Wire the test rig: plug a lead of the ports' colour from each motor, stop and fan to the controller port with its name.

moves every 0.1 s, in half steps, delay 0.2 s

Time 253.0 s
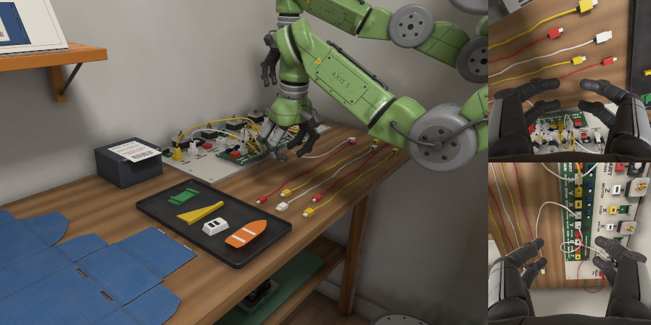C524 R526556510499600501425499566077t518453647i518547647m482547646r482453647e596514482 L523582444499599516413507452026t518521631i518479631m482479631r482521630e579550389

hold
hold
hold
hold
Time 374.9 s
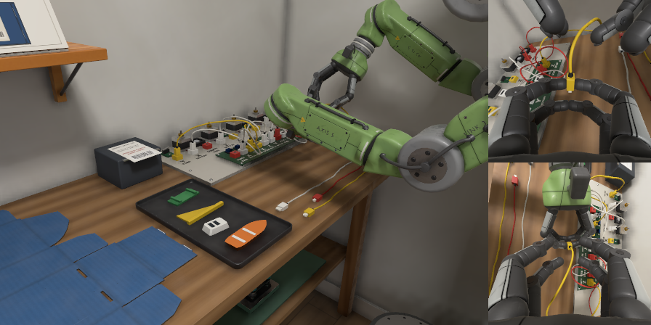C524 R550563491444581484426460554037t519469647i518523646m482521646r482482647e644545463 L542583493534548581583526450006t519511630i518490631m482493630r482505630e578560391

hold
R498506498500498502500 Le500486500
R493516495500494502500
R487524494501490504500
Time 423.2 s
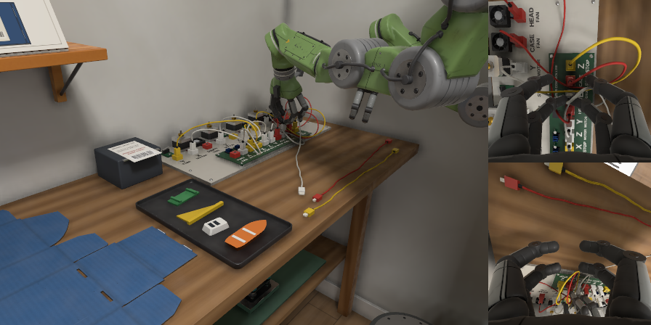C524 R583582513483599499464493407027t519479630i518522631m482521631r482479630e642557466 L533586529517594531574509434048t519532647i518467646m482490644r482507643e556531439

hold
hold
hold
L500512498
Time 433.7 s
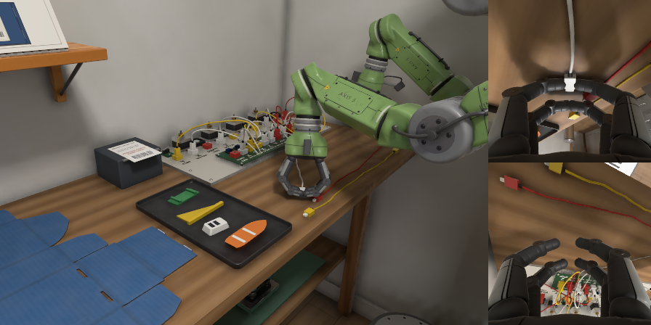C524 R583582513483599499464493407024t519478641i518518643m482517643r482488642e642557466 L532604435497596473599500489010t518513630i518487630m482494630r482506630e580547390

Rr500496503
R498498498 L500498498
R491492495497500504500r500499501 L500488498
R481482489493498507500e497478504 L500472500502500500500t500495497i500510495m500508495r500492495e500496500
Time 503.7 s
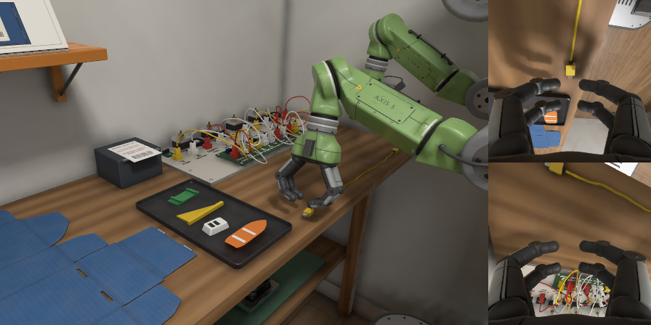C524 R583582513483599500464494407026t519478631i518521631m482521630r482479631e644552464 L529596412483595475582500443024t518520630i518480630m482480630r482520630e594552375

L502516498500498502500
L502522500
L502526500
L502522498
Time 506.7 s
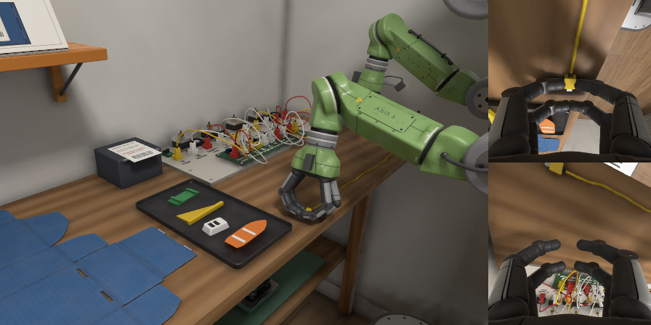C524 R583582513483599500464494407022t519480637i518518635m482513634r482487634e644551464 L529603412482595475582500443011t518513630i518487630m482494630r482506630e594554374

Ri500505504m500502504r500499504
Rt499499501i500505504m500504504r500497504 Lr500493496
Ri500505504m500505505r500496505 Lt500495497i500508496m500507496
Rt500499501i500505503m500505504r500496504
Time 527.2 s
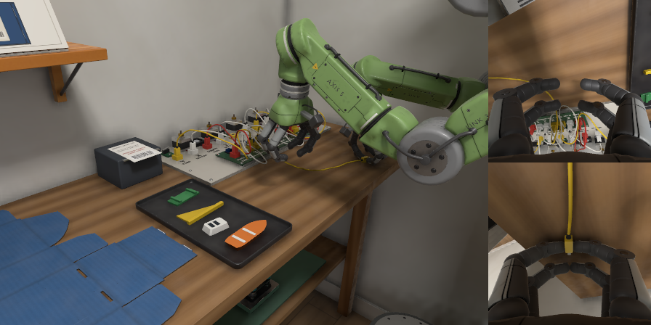C524 R588604489524596512456500590007t518488630i518511630m482507631r482493631e647547462 L523582444499599516412507452027t519521630i518479630m482479630r482521630e576557391

Rt500507497i500490495m500491493r500509493
Ri500489495
Rt500507497m500490495r500510495
Ri500489495
hold
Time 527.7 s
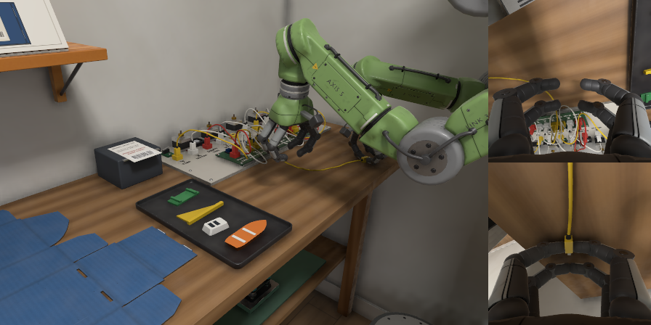C524 R588604489524596512456500590005t518489630i518510630m482506629r482494629e647547462 L523582444499599516412507452027t519521630i518479630m482479630r482521630e576557391

Ri500489494m500490494
hold
Lt500498506i500508503m500508503r500492503
hold
Lt500499505i500508503m500508503r500492503
Lt500500503i500505503m500507503r500491502
Li500502504m500504504r500493503
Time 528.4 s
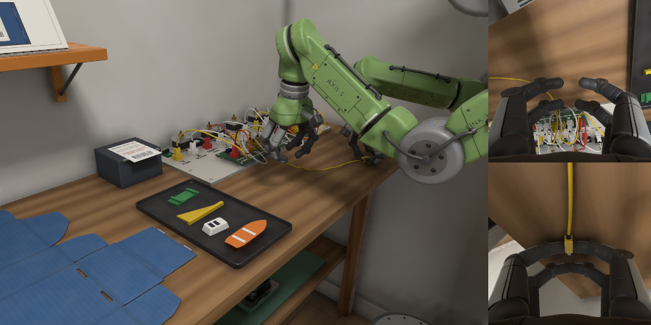C524 R588604489524596512456500590005t518489630i518510630m482506630r482494630e647547462 L523582444499599516412507452018t519520636i518486634m482486633r482514634e576557391

Lt500501502i500500504m500501504r500496503
Lt500501502i500497504m500497504r500500504
Lt500501502i500496505m500496505r500503505
Lt500501502i500496505m500495505r500504505
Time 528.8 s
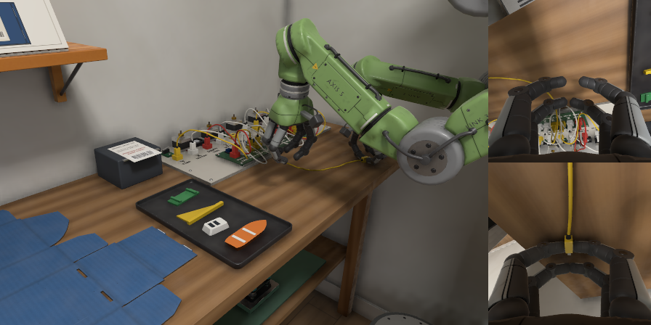C524 R588604489524596512456500590005t518489630i518510630m482506630r482494630e647547462 L523582444499599516412507452019t519521639i518486639m482488639r482508638e576557391

Li500495504m500495504r500505504
Lt500503502i500494504m500494504r500505504
Lt500508505i500495503m500495503r500505504
Lt500509505
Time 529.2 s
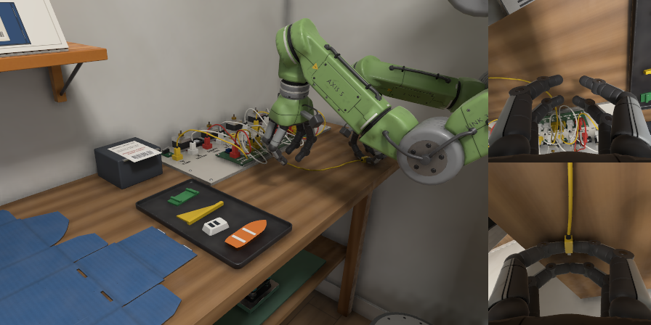C524 R588604489524596512456500590005t518489630i518510630m482506630r482494630e647547462 L523582444499599516412507452026t519522641i518480645m482482644r482514644e576557391

R502500500 L502498500500498500500
R502490500 L505494507501490494500
R502474500t500505497i500490495m500492495r500508495e500496500 L508488513503478490500e500472500
R496442499497498508500t500503498i500494497m500495497r500505497 L511478522506466485500
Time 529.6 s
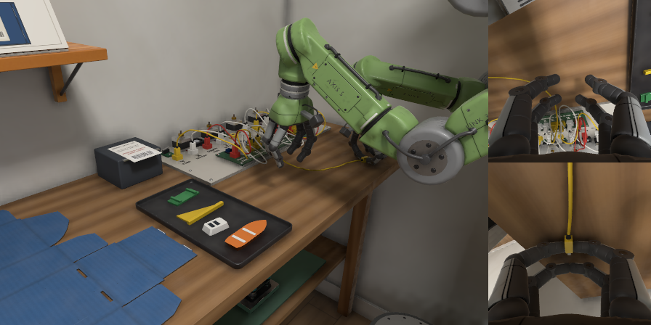C524 R588603489524596512456500590005t518489630i518510630m482506630r482494630e647547462 L523582445500599516414508450038t519531646i518477646m482479646r482518646e576556392

R490416498491496519500t500502499i500495498m500496498r500504498 L514474526507456479500
R482402499486492528500i500494497m500496497e511494496 L516472529510450477500e498458502
R474400500484488536500t500504498i500493497m500495497r500505497 L518470529510448477500
R459422502481486544500t500505497i500492496m500493496r500507496 L516470529510450477500
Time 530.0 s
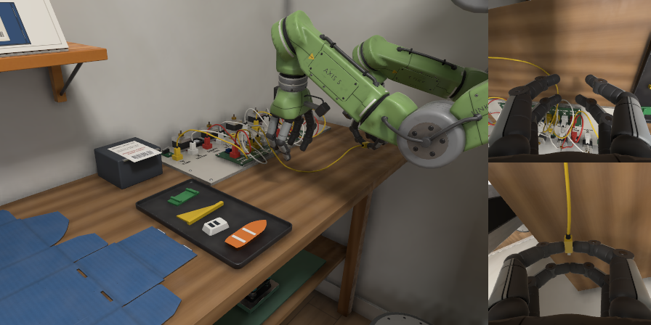C524 R586588489512599507453499588005t518488630i518510630m482506630r482494630e649544461 L526577450508597522434522428038t519531646i518477646m482479646r482518646e576548392

R445450500478486549500t500506497i500491495m500492495r500508495e496504497 L516470531510450477500e495486503
R435476500476486551500t500507496i500490494m500491494e500504498 L516470531510450477500e495500505
R431492500476486551500t500506497i500491495m500492495e503498496 L516470531510450477500e495506503
R429504499478486553500i500490494m500491495r500509495e505498495 L518472529510450477500e498504502
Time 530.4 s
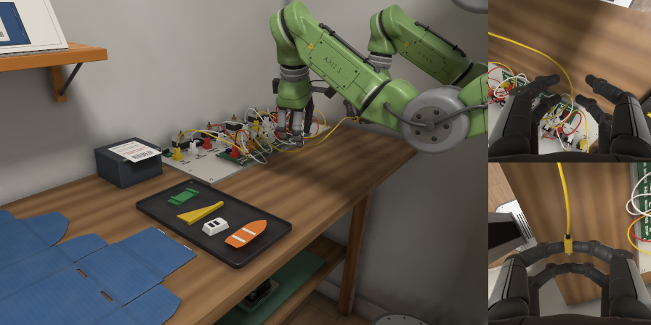C524 R576576489483598495446495584005t518489630i518510630m482506630r482494630e650545460 L529572456513594531465533413038t519531646i518477646m482479646r482518646e575544392

R426510497478486553500t500507496i500489493m500490494r500510494e507498493 L518472529510450475500e500506500
R424518496477486555500e503500494 L518472529510450475500e502504498
R421524498477486555500e501504496 L518470531510450477500e504506499
R419528498478486553500e495504503 L518472531508450477500e504510499
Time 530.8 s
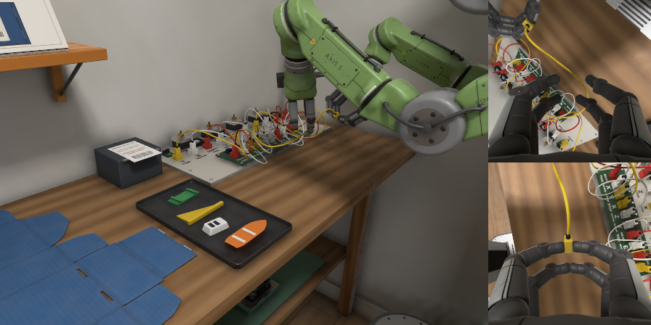C524 R557577488447580473440487579005t518489630i518510630m482506630r482494630e650544459 L533565464515589543509542410038t519531646i518477646m482479646r482518646e575545393

R419530498478486551500 L518472531508450477500
R431528500481488544500 L519476533510450477500
R452522499487492532500 L521484538510454477500
R476512496493498517500 L519502535507466483500
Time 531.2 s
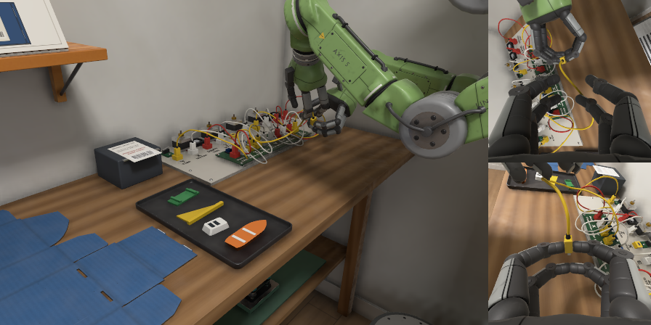C524 R541582488427552456438477575005t518489630i518510630m482506630r482494630e644548464 L536559471512584553548542423038t519531646i518477646m482479646r482518646e577546392

L517516533505482493500
R501500496500500502500t501506497i500490495m500492495r500508495 L512520524502492498500
Rt501503498i500494497m500495497r500505497 L508516515
Rt500503499i500495497m500496498r500504498 L503510507
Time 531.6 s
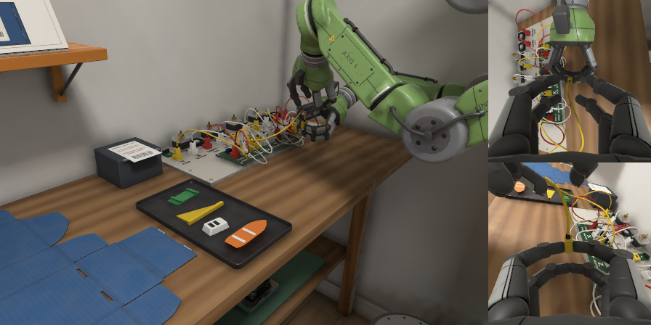C524 R537583487424545454439474575005t518489630i518510630m482506630r482494630e643550465 L540561478509581558563540434038t519531646i518477646m482479646r482518646e578548391

hold
hold
L502498498
hold
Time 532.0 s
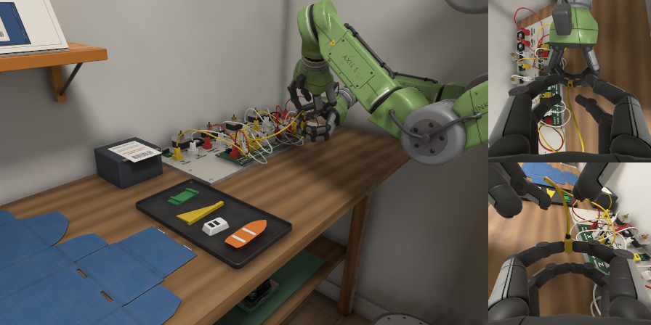C524 R537583487424545454439474575005t518488631i518510630m482506630r482494630e643550465 L540563479509581558563540434038t519531646i518477646m482479646r482518646e578549392

hold
hold
L502506502502500498500
L503514507504502499500
L506522513507502497500
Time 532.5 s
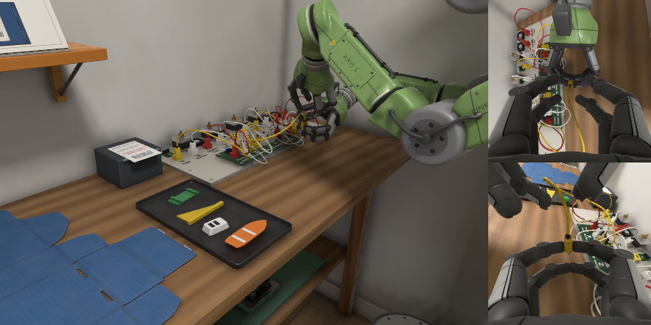C524 R537583487424545454439474575005t518488631i518510630m482506630r482494630e643550465 L540563480509581558564540434038t519531646i518477646m482479646r482518646e578549392

L507528517507500497500
L509528518
L508520515502500500500
L506514511
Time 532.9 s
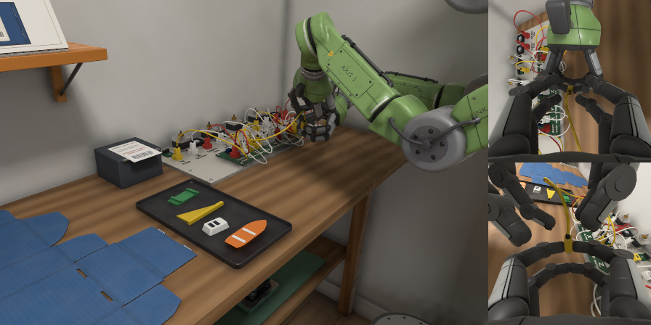C524 R537583487424545454439474575005t518488631i518510630m482506630r482494630e643550465 L541569483511579561564541435038t519531646i518477646m482479646r482518646e578552391

L505510509
L503504505
hold
Rt500504498i500494497m500495497r500505497
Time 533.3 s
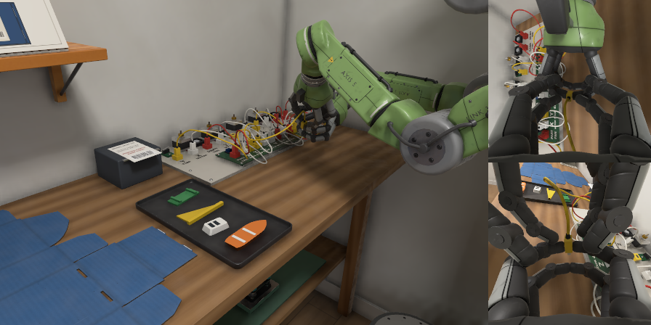C524 R537584487424545454439474575005t518489631i518510630m482506630r482494630e643550465 L542571485511578561564542435038t519531646i518477646m482479646r482517646e578553392

R500498498t500505497i500492496m500494496r500506496
Rt500506496i500491495m500492495r500508495 Lm500510500r500491500
Ri500490494m500491495 Lm500518494r500481492
Rt501507496i500488493m500490494r500510494 Lm500519493r500481492
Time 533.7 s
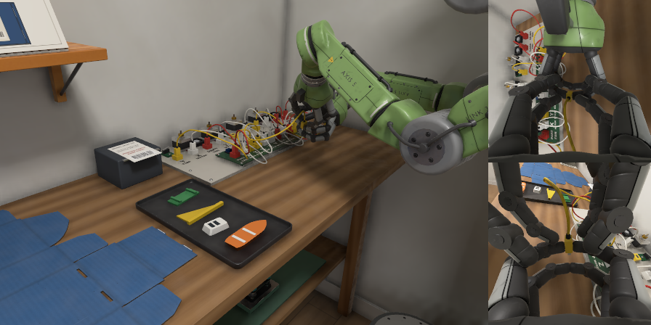C524 R537583487424545454439474575005t518489630i518510630m482506630r482494630e643550465 L542571485511578561564542435038t519531646i518477646m482481646r482516646e578553391

Rt501504498i500492496m500493496r500506497 Lm500517492r500485491
Rt500505497i500491495m500492495r500507495 Lm500518490r500482489
Rt500506497i500489495m500491495r500509495 Lm500518491r500482490
Rt500507496i500488493m500490494r500510494 L502498498502500500500
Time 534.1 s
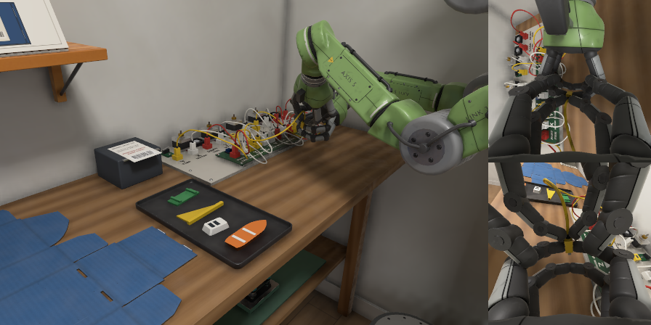C524 R537583487424545454439474575005t519489630i518510630m482506630r482494630e643550465 L542571485511578561564541435038t519531646i518477646m482489644r482506643e578553392

hold
hold
hold
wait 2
Rm500491494r500509494
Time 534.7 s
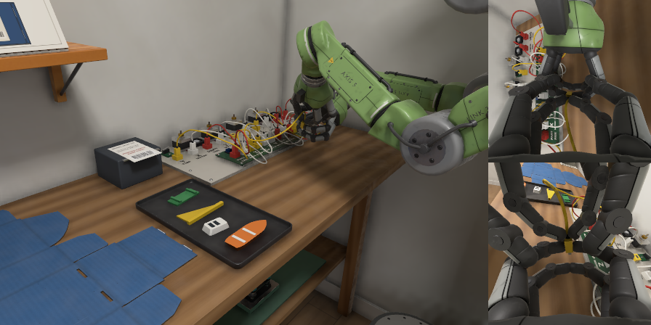C524 R537583487424545454439474575005t519489630i518510630m482506630r482494629e643550465 L542571485511578561564542435038t519531646i518477646m482489644r482506643e578553391

Rt500503498i500494497m500495497r500505497
Rt500499500i500499500m500499500r500501500
Ri500501500m500501500r500499500
Rt500498500i500502500m500502500r500498500
Rt500498500i500502500m500502500r500498500
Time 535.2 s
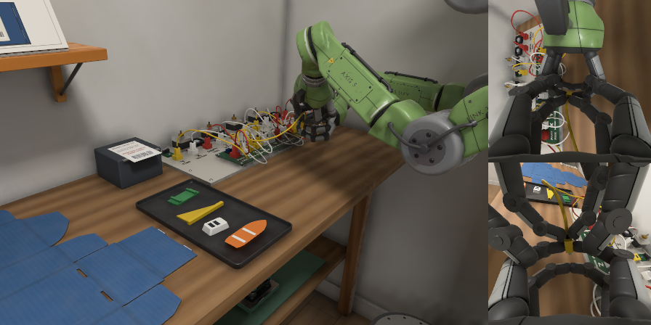C524 R537583487424545454439474575006t519488630i518511631m482506630r482494630e643550465 L542571485511578561564542435038t519531646i518477646m482489644r482506643e578553391

Rt500497500i500503500m500503500r500497500
Rt500492500i500509499m500511500r500489500
Rt500492500i500511499m500512500r500488500
Rt500495500i500506499
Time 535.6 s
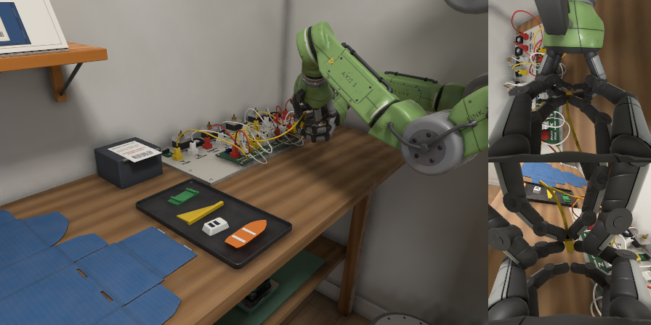C524 R537583487424545454439474575013t519485630i518515631m482509630r482490630e643550465 L542571485511578562564542435038t519531646i518477646m482490644r482506643e578553391

Ri500501500
hold
Rm500501500
hold
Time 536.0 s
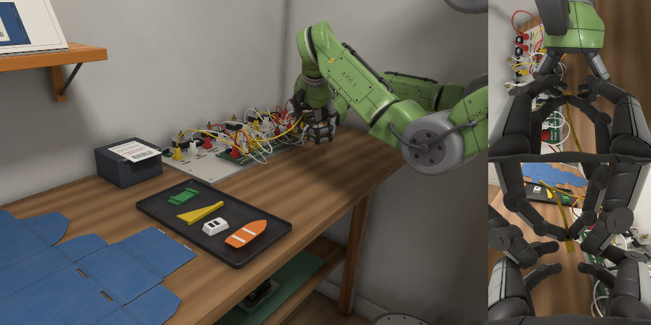C524 R537583487424545454439474575027t519478630i518521630m482521630r482479630e643550465 L542571485511578562564542435038t519531646i518477646m482490644r482506643e578553391

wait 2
Re500514500 Le500498500
hold
R506496503
R514488514
R526484526502496498500
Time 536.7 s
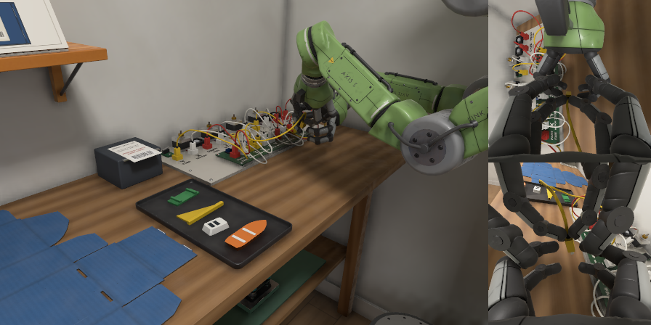C524 R537583487424545454439474575027t519478630i518521630m482521630r482479630e643552465 L542571485511578562564542435038t519531646i518477646m482490644r482506643e578553391

R539482534507488495500
R550488530511478492500 L495498503498500500500
R559504511519466485500 L486494512496500499500
R568518490523456481500e487496516 L474486524494498499500e487492516
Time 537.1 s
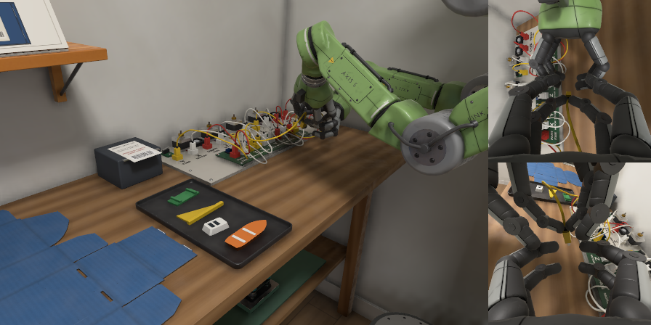C524 R544581493427548451435473571027t519478631i518521630m482521630r482479630e641550468 L542571485511578562564542435038t519531646i518477646m482490644r482506643e578553392

R581522474525452480500e498500502 L460480534492496501500e460484551
R585522471525452480500e503496494 L451478541490496500500e450478563
R578520480525452482500e500490498 L449476545490496500500e447474567
R565518496527452484500 L449480545488494500500
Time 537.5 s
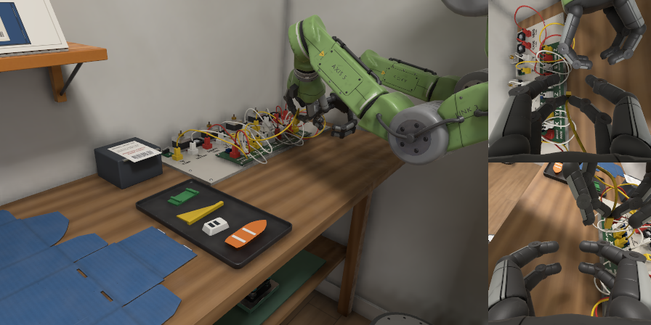C524 R559585490451565442414474544026t519478631i518521630m482521630r482479630e641549468 L535569491510581558565538434038t519531646i518477646m482490644r482506643e570549402

R552516514530450488500 L449484545488494500500
R542512527532450491500 L449490545488494500500
R537508536531452495500 L446496546486494500500
R532504541531452497500 L446500546484494500500
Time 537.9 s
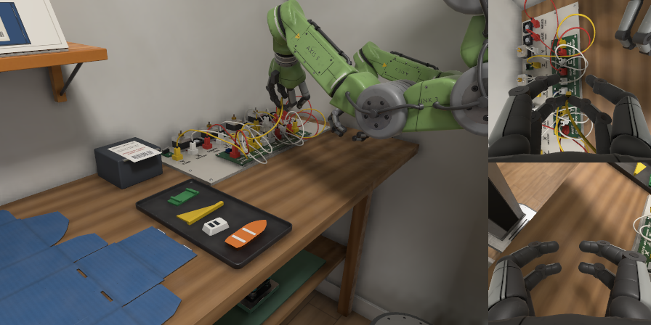C524 R573589491477580445403477507026t519478631i518521630m482521630r482479630e639545470 L524565501509586551568532433038t519531646i518477646m482490644r482506643e560542415

R525500546532452501500 L446504546484492500500
R524498544532454503500 L449508545484492500500
R525496534531454507500 L449510545484492500500
R524492526529454508500 L449510545484494500500
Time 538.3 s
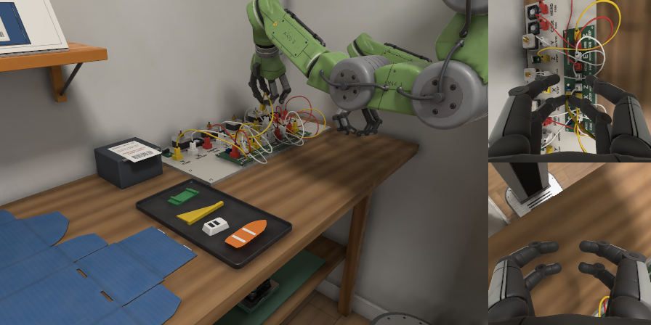C524 R579590500493590457406480474026t519478631i518521630m482521630r482479630e637543472 L514566510509591541570524433038t519531646i518477646m482490644r482506643e552535426

R519488523529454510500 L449512545484494502500
R509484522528454514500 L455522540488494502500
R499482522526454518500e510520489 L467542529492494501500e482478528
R493480521526454518500 L479556515494496501500
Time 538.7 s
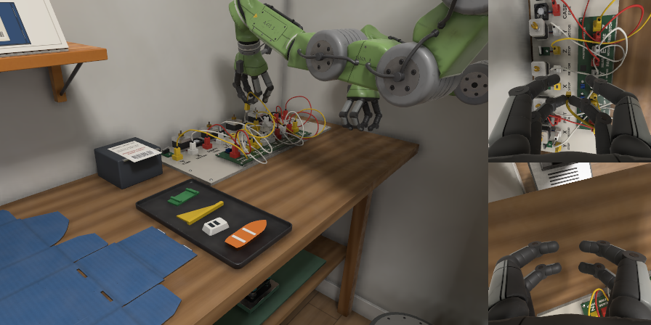C524 R584588508498598479424485437026t519478631i518521630m482521630r482479630e639547468 L502569520508596528574514434038t519531646i518477646m482490644r482506643e541521442

R489478521523454520500 L491558505
R492478515521458519500e512510490 L498548500e500526502
R506484503518466515500e521498481 L502534498e500526498
R513490494513478510500 L502514498
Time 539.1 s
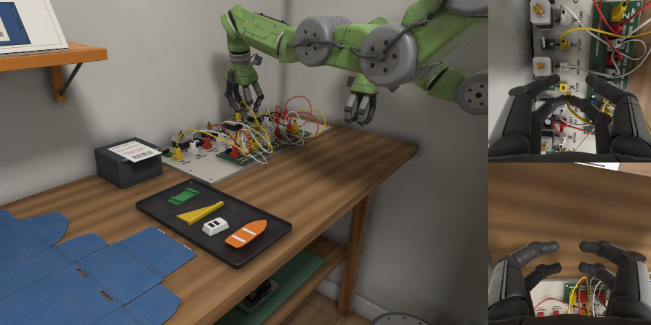C524 R582584513488599494451489413026t519478631i518521630m482521630r482479630e641551467 L498580524507597524575511435038t519531646i518477646m482490644r482506643e539522446

R509494491505490505500 L503506496
R503498496
hold
hold
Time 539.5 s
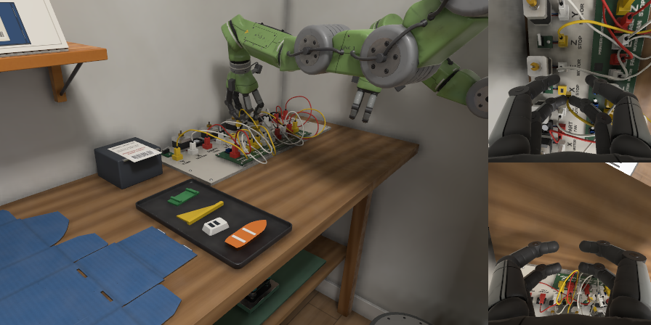C524 R583582513483598499464493407026t519478631i518521630m482521630r482479630e645551463 L498583524507597525575511435038t519531646i518477646m482490644r482506643e539524445

hold
hold
L503496496
R501498496
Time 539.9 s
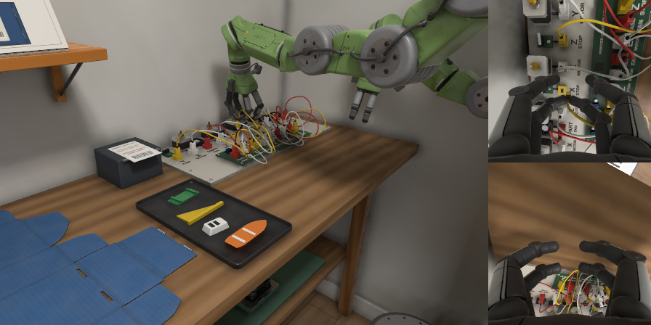C524 R583583513483599499464493407026t519478631i518521630m482521630r482479630e644551464 L498583524507597525575511435038t519531646i518477646m482490644r482506643e539524445

L501496496
hold
hold
L493504505
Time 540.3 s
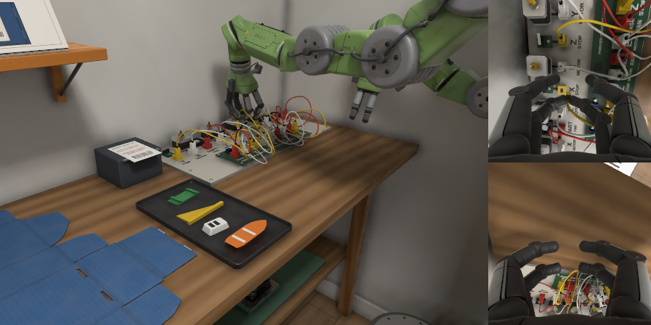C524 R583582513483599499464493407026t519478631i518521630m482521630r482479630e644551464 L498583523507597525575511435038t519531646i518477646m482490644r482506643e539524445

L486512510500502500500
L482514511500504500500
L484514510
L491508505
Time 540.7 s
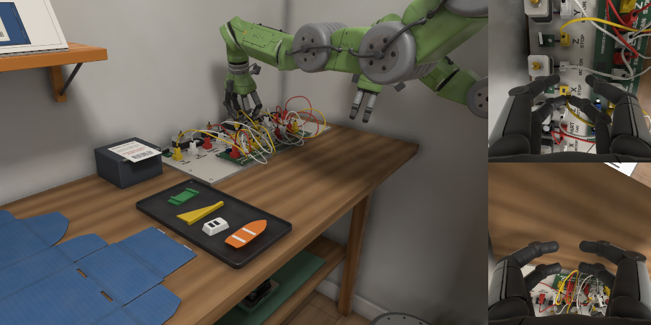C524 R583582513483599499464493407026t519478631i518521630m482521630r482479630e644551464 L496584525507597525575511435038t519531646i518477646m482490644r482506643e538523447

L498504500
L502500498
L502500498
L502500498
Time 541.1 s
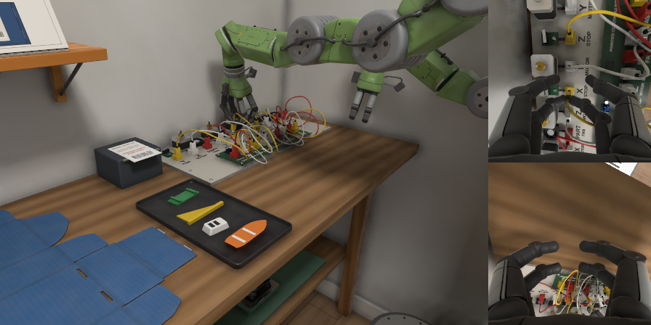C524 R583582513483599499464493407026t519478631i518521630m482521630r482479630e645551463 L494587526507597525574511434038t519531646i518477646m482490644r482506643e535520449

hold
hold
hold
L505498497
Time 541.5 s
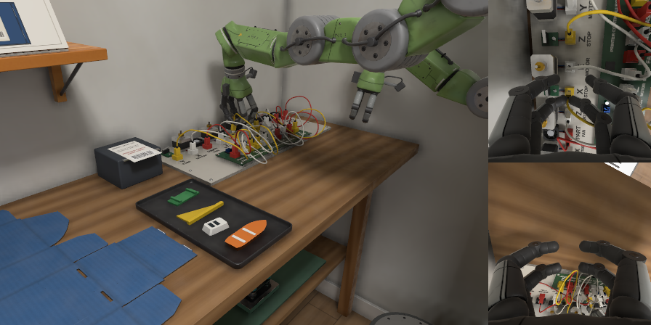C524 R583582513483599499464493407026t519478631i518521630m482521630r482479630e644551464 L494587527507597525574511434038t519531646i518477646m482490644r482506643e535520449

L505500497
L504502499
L500504498
L499504496
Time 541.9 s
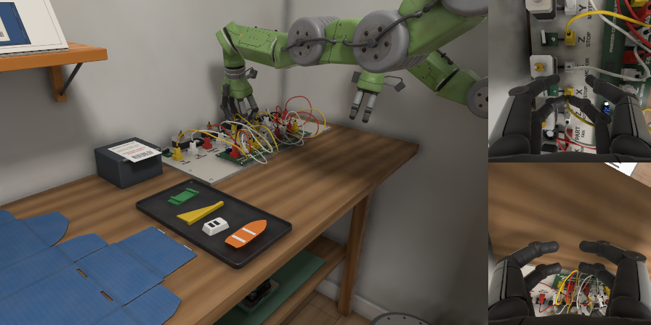C524 R583582513483599499464493407026t519478631i518521630m482521630r482479630e645551463 L494587527507597525574511434038t519531646i518477646m482490644r482506643e536520449

L499504496
L501504496
L501504496
hold
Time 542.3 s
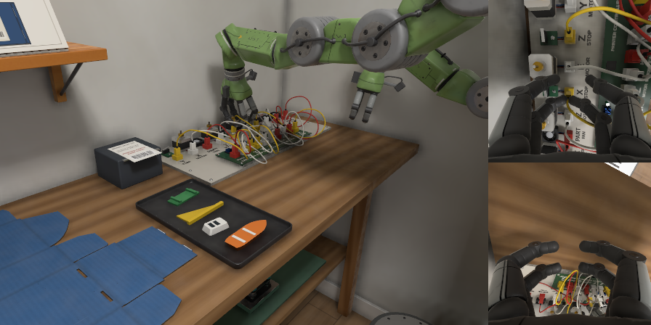C524 R583582513483599499464493407026t519478631i518521630m482521630r482479630e645551463 L494589527507597525574511434038t519531646i518477646m482490644r482506643e535520449

hold
hold
L500512498502498498500
L502522498
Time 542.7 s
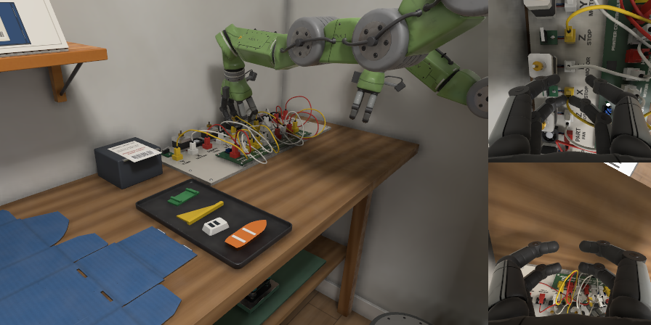C524 R583582513483599499464493407026t519478631i518521630m482521630r482479630e644551464 L494589526507597525574511434038t519531646i518477646m482490644r482506643e535520449

L505528497500500498500
L507532497
L507532497
L509534495
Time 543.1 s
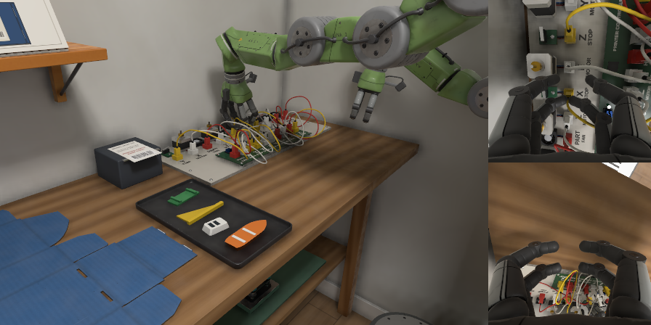C524 R583582512483599499464493407026t519478631i518521630m482521630r482479630e644551464 L494591527507596526575512435038t519531646i518477646m482489643r482506642e535520450

L509534495
hold
hold
L505518497
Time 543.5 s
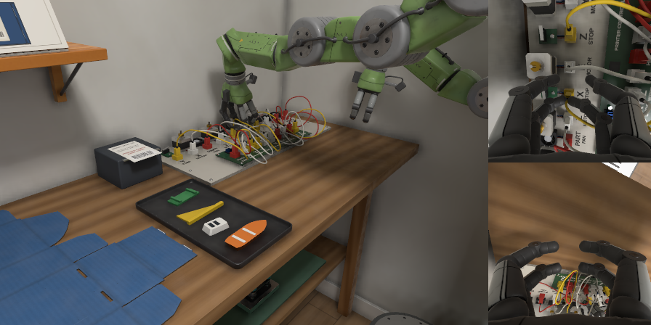C524 R583582512483599499464493407026t519478631i518521630m482521630r482479630e644551464 L494591527506596526575513435038t519531646i518477646m482488643r482505641e535521450

L503506496
L503500496
L503498496
hold
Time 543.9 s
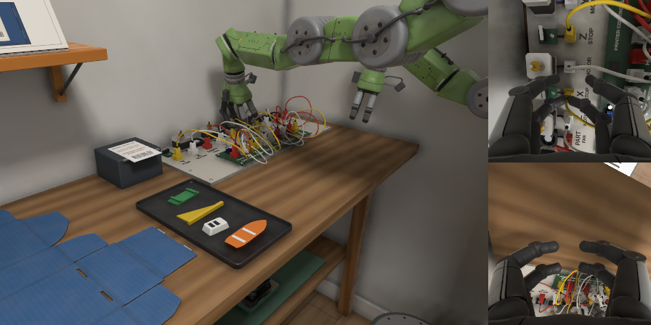C524 R583583513483599499464493407026t519478631i518521630m482521630r482479630e644551464 L494591527508597525575511434038t519531646i518477646m482488643r482505642e535520450

L504498499
hold
hold
L502498498t500505496i500488496m500499496r500503497
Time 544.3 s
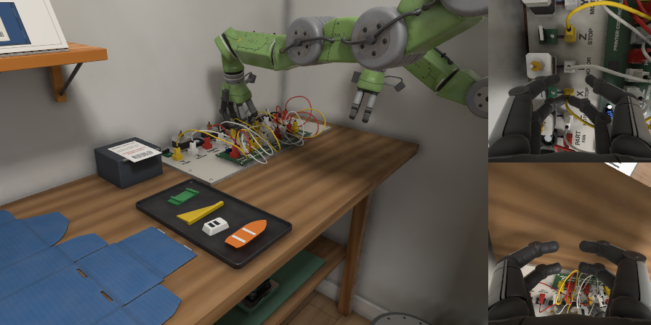C524 R583582513483599499464493407026t519478631i518521630m482521630r482479630e644551464 L494591527508596525575511434038t519531646i518477646m482488644r482505642e535520449

L505496497t500514500i500478500m500458500r500551501
L505488497t500514501i500478501m500450499r500561500
L503476492500500502500m500463501r500540502
L500458484495500503500m500493501r500507501
